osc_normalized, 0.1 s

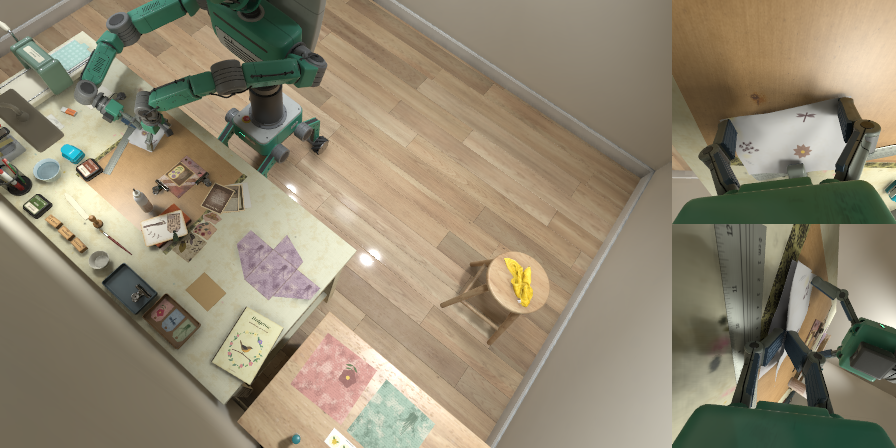R 586 -125 768, -27 81 -53, -17 50 85, 2. L 561 -45 753, 2 -8 -100, 96 29 0, 111. Base. Camera 956 1031 2294, -35 -18 -92, -63 77 9

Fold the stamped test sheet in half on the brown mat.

[0.009, -0.042, 0.021, 0.000, 0.000, 0.000, 0.75, 0.000, 0.000, 0.000, 0.000, 0.000, 0.000, -0.87, 0.000, 0.000, 0.000]
